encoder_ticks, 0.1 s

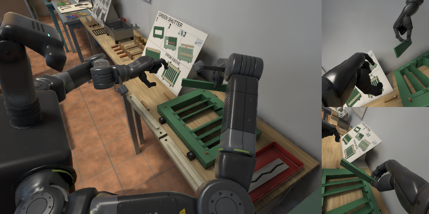R joints 107 30 -64 77 95 -62 -4, 653 -48 185, 11 30 -95, 60 74 31, 2, tips 15 37 125, 24 55 125, 6 54 125, -10 43 56, -22 42 51. L joints 92 39 -64 142 12 -104 72, 522 121 171, 70 1 -71, -71 -1 -70, 41, tips 15 -8 117, 15 -85 118, 6 -44 74, -10 -40 66, -22 -39 59. Torso joints 124. Base. Camera 222 -463 592, 34 67 -66, 87 -49 -5
3263,2395,1324,2927,3130,1337,2000,2,15,37,125,24,55,125,6,54,125,-10,43,56,-22,42,51,3097,2494,1324,3659,2184,863,2868,41,15,-8,117,15,-85,118,6,-44,74,-10,-40,66,-22,-39,59,124,0,0,2048

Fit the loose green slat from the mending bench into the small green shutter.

3190,2406,1383,2905,3228,1348,1825,0,16,53,120,23,48,123,5,46,121,-10,43,55,-22,42,51,3118,2483,1389,3615,2363,831,2849,41,15,-8,117,15,-85,117,6,-44,74,-10,-40,66,-21,-39,59,124,0,0,2048
